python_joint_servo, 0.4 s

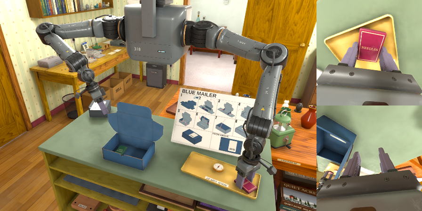R joints 84 68 -113 137 -55 -9 17, 261 -199 167, -8 34 -94, -72 -67 -18, 46. L joints 76 72 -123 84 -43 0 -25, 359 546 18, 0 0 -100, 79 -62 0, 54. Torso joints 755. Base. Camera 1139 438 763, -82 -31 -47, -35 94 1
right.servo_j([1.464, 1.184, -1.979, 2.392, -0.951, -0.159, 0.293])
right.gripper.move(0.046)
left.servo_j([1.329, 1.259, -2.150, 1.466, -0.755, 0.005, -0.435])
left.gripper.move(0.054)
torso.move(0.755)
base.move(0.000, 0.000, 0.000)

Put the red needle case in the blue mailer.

right.servo_j([1.465, 1.185, -1.979, 2.393, -0.953, -0.158, 0.292])
left.servo_j([1.450, 1.354, -2.096, 1.620, -0.932, -0.058, -0.465])
left.gripper.move(0.048)
